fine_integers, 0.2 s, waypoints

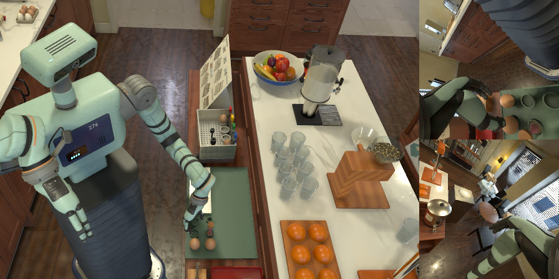R 432 -183 736, 0 0 -100, 100 0 0, 81, tips 13 -10 103, 18 89 104, 3 90 105. L 359 225 144, 24 21 -95, -6 98 20, 50, tips 13 -8 104, 18 -71 105, 3 -71 105. Base. Camera 880 -260 1420, -47 47 -74, 66 75 5
43238,-18267,73550,-22215,-22206,-6,8060,1260,-1035,10330,1784,8898,10428,339,8962,10529,35860,22460,14440,-521,28755,3062,4963,1280,-839,10432,1792,-7062,10510,333,-7062,10506,0,0,0

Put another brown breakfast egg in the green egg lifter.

43212,-18333,73573,-22199,-22210,14,8060,1258,-1031,10331,1784,8896,10429,337,8960,10529,37816,19777,9463,-432,28596,2920,4926,1219,-880,10431,1789,-7081,10511,335,-7080,10510,74,-50,-13
